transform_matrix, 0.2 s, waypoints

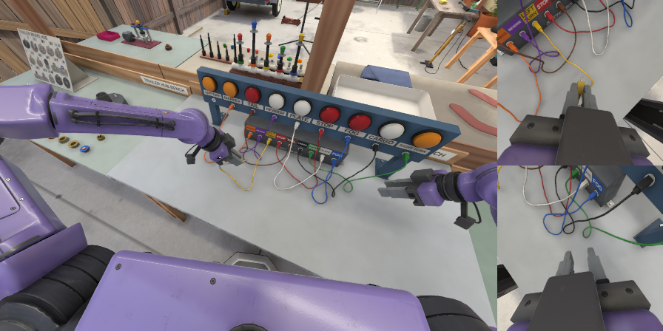R 397 -387 162, 35 36 -86, 71 -71 0, 29. L 451 90 156, 18 -48 -86, -94 -35 0, 12. Base. Head 7 56. Camera 120 9 624, 55 7 -83, 12 -99 0
right matrix: 0.612 0.708 0.352 0.397 0.611 -0.706 0.358 -0.387 0.502 -0.004 -0.865 0.162; gripper: 0.029
left matrix: 0.299 -0.937 0.178 0.451 -0.806 -0.348 -0.479 0.090 0.511 0.000 -0.860 0.156; gripper: 0.012
base: 0.000 0.000 0.000
head: 0.123 0.979

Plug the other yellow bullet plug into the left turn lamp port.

right matrix: 0.612 0.708 0.352 0.397 0.611 -0.706 0.358 -0.388 0.502 -0.004 -0.865 0.161
left matrix: 0.512 -0.805 0.299 0.543 -0.694 -0.593 -0.409 0.174 0.507 0.002 -0.862 0.169; gripper: 0.000
head: 0.123 0.971
